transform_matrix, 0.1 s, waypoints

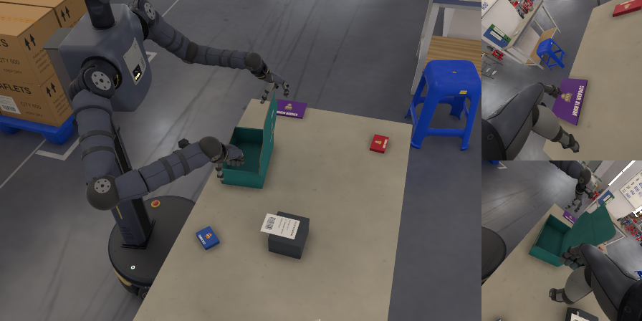R 441 -217 203, 1 0 -100, 25 97 0, 59, tips 15 10 124, 21 84 126, 4 84 125, -12 85 121, -27 87 109. L 553 323 95, -7 -6 -100, -81 -58 9, 96, tips 15 12 123, 24 -106 124, 6 -106 125, -10 -40 66, -22 -39 60. Base. Camera 703 -1204 1264, -15 69 -71, 99 14 -7
right matrix: -0.967 0.253 0.007 0.441 0.253 0.967 -0.003 -0.217 -0.007 -0.001 -1.000 0.203; gripper: 0.059; thumb: 0.015 0.010 0.124; index: 0.021 0.084 0.126; middle: 0.004 0.084 0.125; ring: -0.012 0.085 0.121; little: -0.027 0.087 0.109
left matrix: 0.588 -0.806 -0.070 0.553 -0.809 -0.585 -0.060 0.323 0.007 0.092 -0.996 0.095; gripper: 0.096; thumb: 0.015 0.012 0.123; index: 0.024 -0.106 0.124; middle: 0.006 -0.106 0.125; ring: -0.010 -0.040 0.066; little: -0.022 -0.039 0.060
base: 0.000 0.000 0.000

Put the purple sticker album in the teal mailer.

right matrix: -0.967 0.253 0.007 0.441 0.253 0.967 -0.003 -0.218 -0.007 -0.001 -1.000 0.203; gripper: 0.060; thumb: 0.015 0.009 0.124; index: 0.021 0.084 0.125
left matrix: 0.707 -0.705 -0.060 0.564 -0.707 -0.703 -0.070 0.337 0.007 0.092 -0.996 0.096; little: -0.021 -0.039 0.060
base: 0.000 0.000 -0.001
